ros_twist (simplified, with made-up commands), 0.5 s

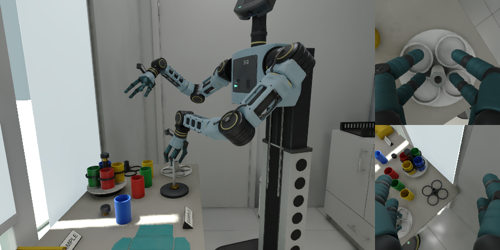R 546 -300 368, 61 45 -65, 53 -84 -8, 112, tips 19 -66 131, 19 66 131, -19 66 131, -19 -66 131. L 396 -138 53, 20 -27 -94, -80 -60 0, 34, tips 19 25 131, 19 -25 131, -19 -25 131, -19 25 131. Base. Camera 587 844 411, -25 -95 -19, -97 26 -2

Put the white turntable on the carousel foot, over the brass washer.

right_twist: {linear: {x: 0.000, y: 0.000, z: 0.000}, angular: {x: 0.00, y: 0.00, z: 0.00}}
right_gripper: {position: 0.112}
right_thumb: {thumb_x: 0.000, thumb_y: 0.000, thumb_z: 0.000}
right_index: {index_x: 0.000, index_y: 0.000, index_z: 0.000}
right_middle: {middle_x: 0.000, middle_y: 0.000, middle_z: 0.000}
right_ring: {ring_x: 0.000, ring_y: 0.000, ring_z: 0.000}
left_twist: {linear: {x: 0.000, y: 0.000, z: -0.006}, angular: {x: 0.00, y: 0.00, z: 0.00}}
left_gripper: {position: 0.005}
left_thumb: {thumb_x: 0.000, thumb_y: -0.022, thumb_z: -0.005}
left_index: {index_x: 0.000, index_y: 0.030, index_z: -0.008}
left_middle: {middle_x: 0.000, middle_y: 0.031, middle_z: -0.009}
left_ring: {ring_x: 0.000, ring_y: -0.032, ring_z: -0.009}
cmd_vel: {linear: {x: 0.000, y: 0.000}, angular: {z: 0.000}}
